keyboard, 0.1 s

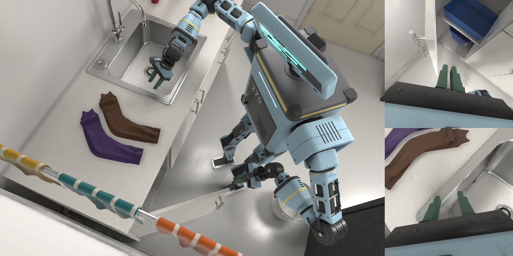R -112 1201 816, -50 80 -33, -54 1 84, 41. L 315 1329 354, -65 76 -3, -6 -1 100, 8. Base. Camera 2173, 7 90 43, 100 -7 0

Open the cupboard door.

L> a15 r1 w2 q2 l1 x8
